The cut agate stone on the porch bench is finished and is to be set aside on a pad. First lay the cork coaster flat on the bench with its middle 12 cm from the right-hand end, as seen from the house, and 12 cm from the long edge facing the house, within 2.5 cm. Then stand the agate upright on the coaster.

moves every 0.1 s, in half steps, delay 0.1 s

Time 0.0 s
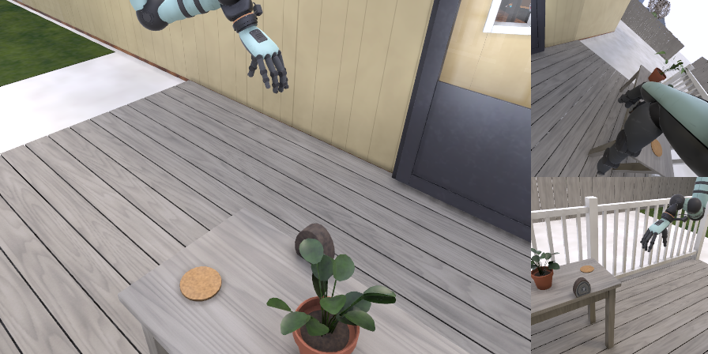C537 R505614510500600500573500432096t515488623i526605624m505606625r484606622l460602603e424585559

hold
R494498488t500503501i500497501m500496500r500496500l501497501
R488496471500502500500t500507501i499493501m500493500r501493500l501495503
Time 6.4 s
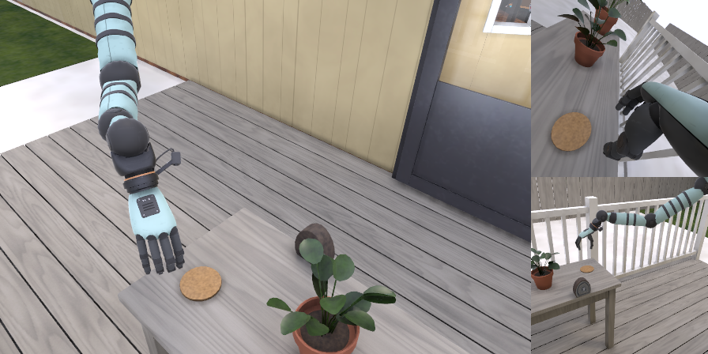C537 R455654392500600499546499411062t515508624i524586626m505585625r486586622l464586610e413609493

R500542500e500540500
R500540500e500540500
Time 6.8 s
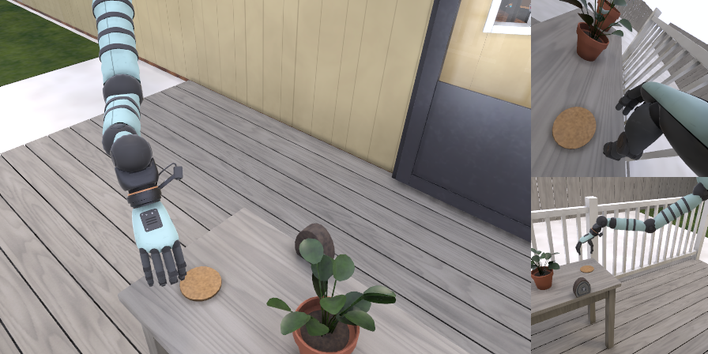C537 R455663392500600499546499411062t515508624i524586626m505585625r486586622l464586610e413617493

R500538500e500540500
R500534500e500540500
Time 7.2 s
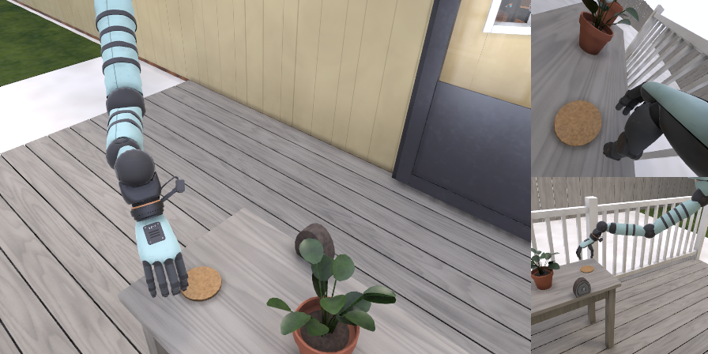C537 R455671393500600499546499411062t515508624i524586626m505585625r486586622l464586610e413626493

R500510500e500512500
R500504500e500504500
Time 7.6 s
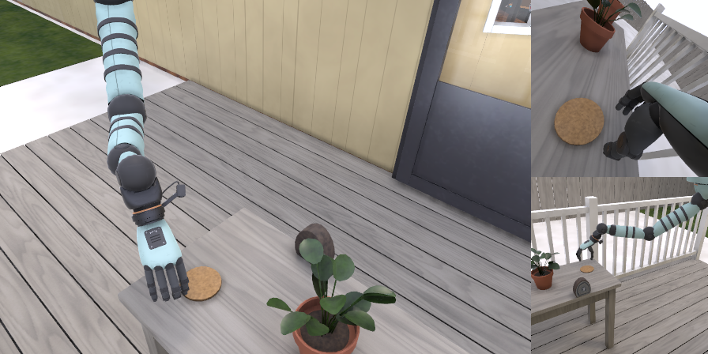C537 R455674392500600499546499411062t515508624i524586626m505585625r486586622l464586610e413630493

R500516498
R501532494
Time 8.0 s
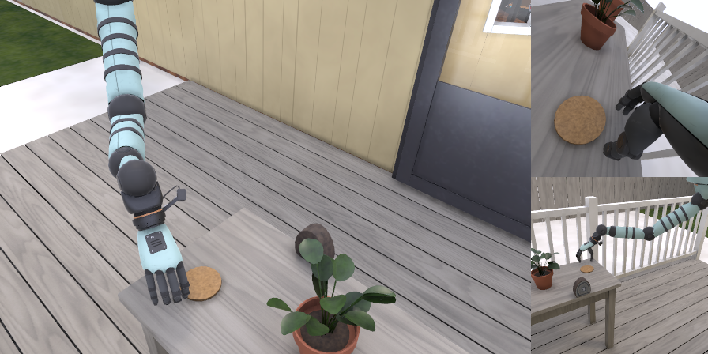C537 R455677392500600499546499411062t515508624i524586626m505585625r486586622l464586610e414630492

R501536496
R500522498500500500500
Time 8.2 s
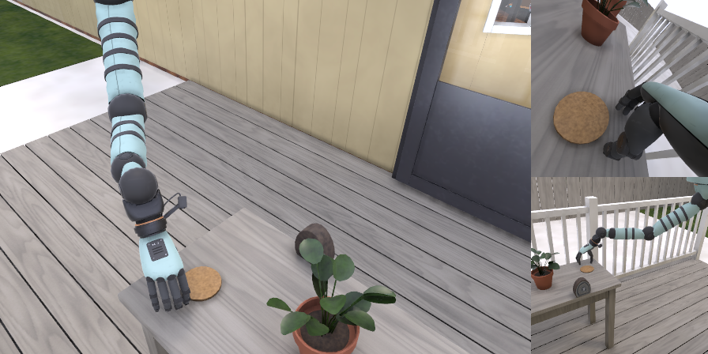C537 R456682391500600499546499411062t515508624i524586626m505585625r486586622l464586610e414629492

R500510500
hold
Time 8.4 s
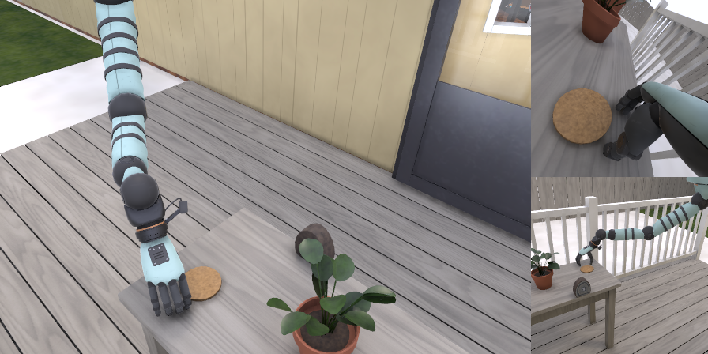C537 R456684391500600499546499411063t515507624i524586626m505585625r486586622l464586610e414629492

R497508503m500501500
Rt500502500
R499508504m500502500
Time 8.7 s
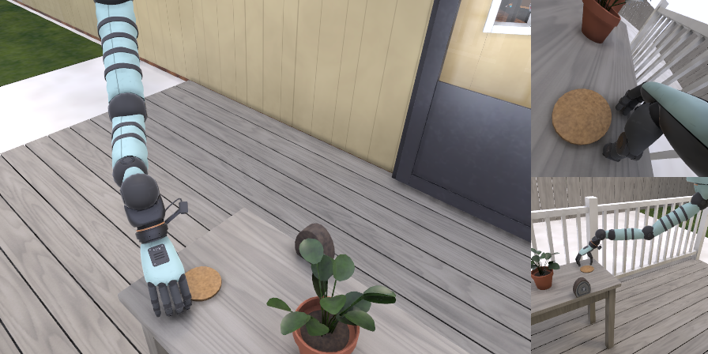C537 R456684391500600499546499411063t515507624i524586626m505584625r486586622l464586610e414628492

R506506510t499503500
R515506516i500499499
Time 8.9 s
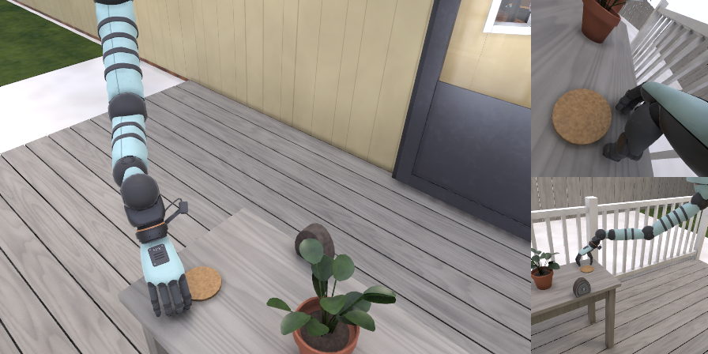C537 R456684391500600499546499411063t515507624i524586626m505585625r486586622l464586610e414629492

R525506524500502500500
R533504534500504500500t502502500m500499500
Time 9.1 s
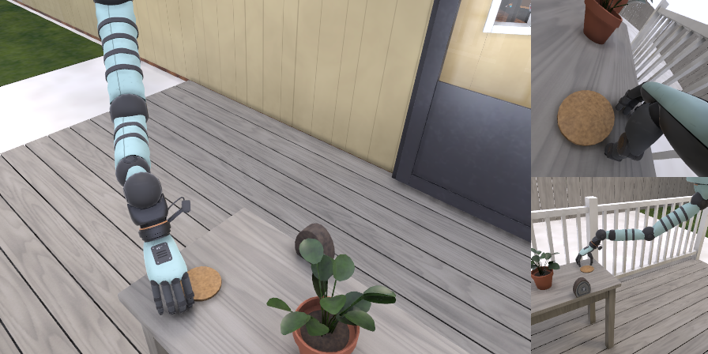C537 R458684392500600499546499411062t513509624i524585625m505586625r486586622l464586610e415630493

R544504543i500501500
R551504548500500500500t503501501
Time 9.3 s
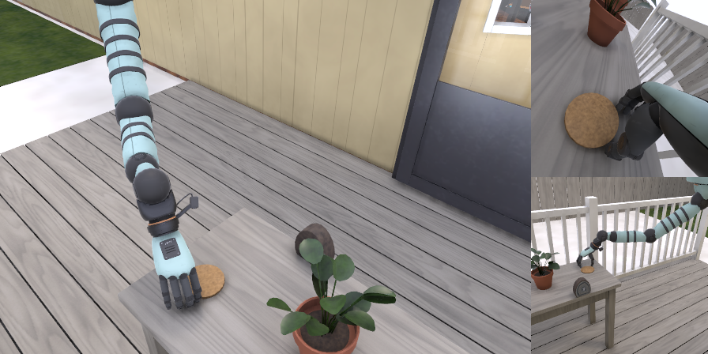C537 R462684396500600499545499411061t514510624i524585625m505586625r486586622l464586610e417633496

R556504552500492500500t503500501
R558504552500486500500
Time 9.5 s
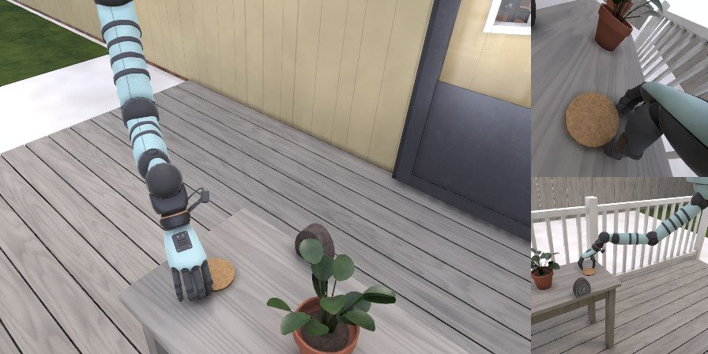C537 R468684401500600499546499411060t514510624i524585625m505585625r486586622l464586610e419636499

R557506548500480500500t502499500
R552506542500478498500
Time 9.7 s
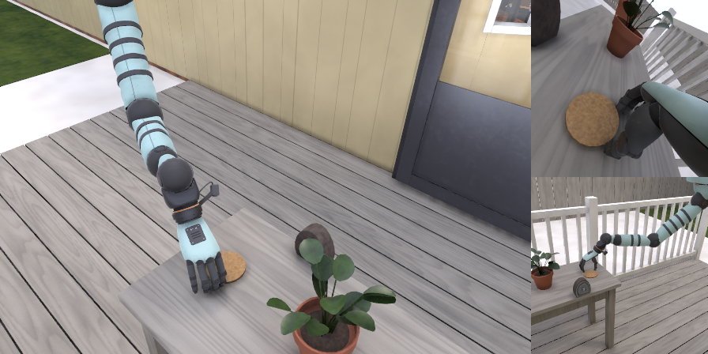C537 R474684406500600499551499414061t515510625i524585625m505585625r486586622l464586610e421638502

R544506534500478498500t502499500
R533506526500480500500t502499500
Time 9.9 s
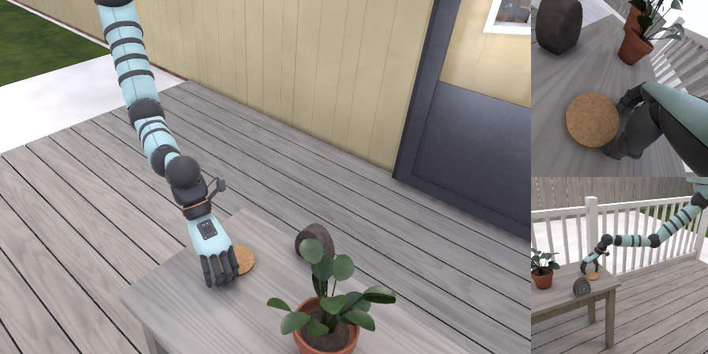C537 R479684410500600499558499419062t515509625i524585625m505585625r486586622l464586610e422638503

R523506517500486500500
R514502511500492498500
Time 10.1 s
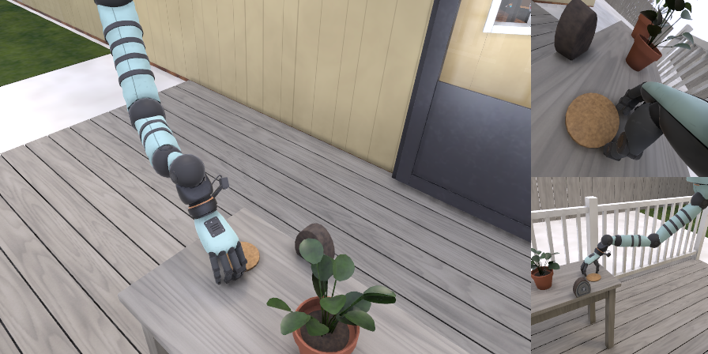C537 R483684412500600499564499423063t515508624i524585625m505585625r486586622l464586610e423638503

R502494502500496498500
R494480492
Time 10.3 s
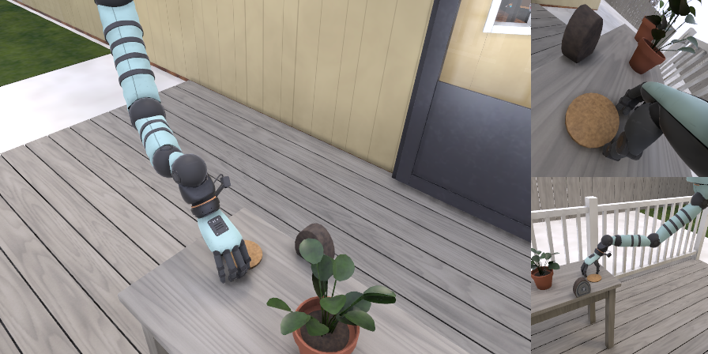C537 R484684413500600499566499425063t516507624i524585625m505585625r486586622l464586610e423637503

R494460492t499501500
R497450497
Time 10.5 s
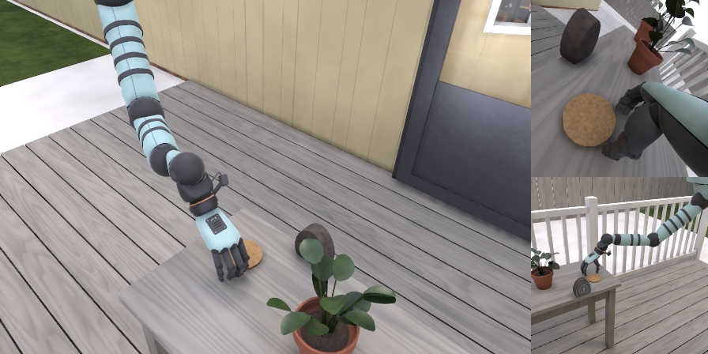C537 R483681412501600499566499425063t517508625i524585625m505585625r486586622l464586610e422637502

R500466500
hold
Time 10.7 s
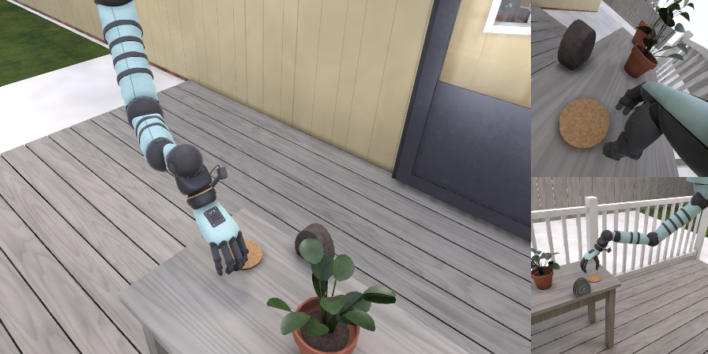C537 R483676412501600499566499425062t516508625i524585625m505585625r486586622l464586610e422636501

R500500500
hold
R500500500t500498500i500501500m500502500r500502500l500502500
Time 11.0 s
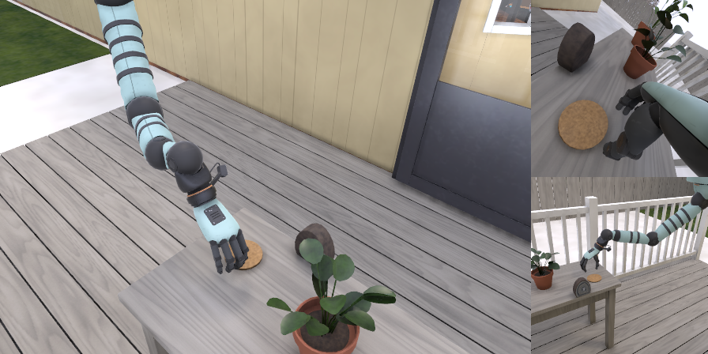C537 R483675412501600499566499425062t515508625i524585625m505585625r486586622l464586610e422635500

R504498501501504496500t500495500i500505500m500505500r500505500l499505499
R509496504502510490500t500491500i501508500m500509500r499508500l499507498
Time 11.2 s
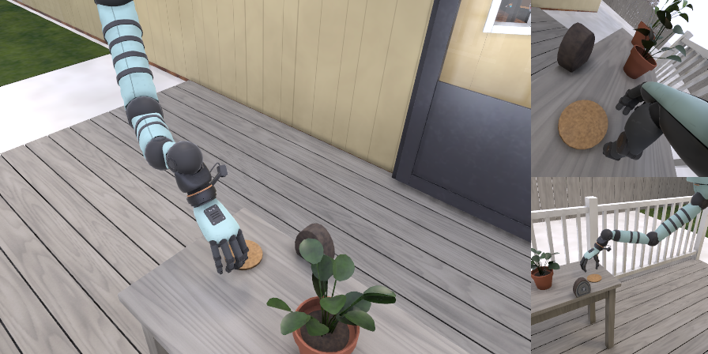C537 R483675412501600499566499424063t515508625i524586625m505586625r486587622l463587609e422635500

R514496509501516486500
R518494510500520482500
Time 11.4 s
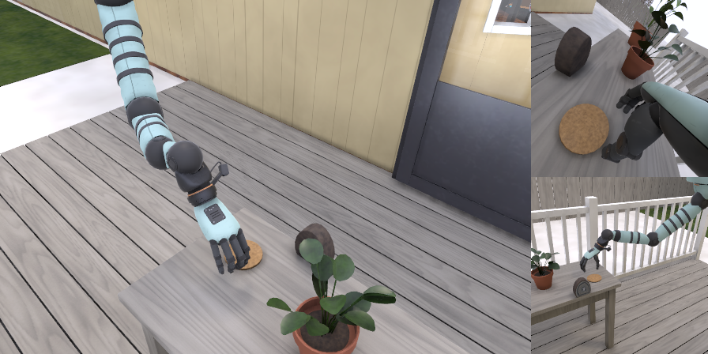C537 R484674413506600500562497421075t515502625i525591625m505592625r485592622l463592608e422636501

R522492513500522480500
R522490511501524478500r500501500
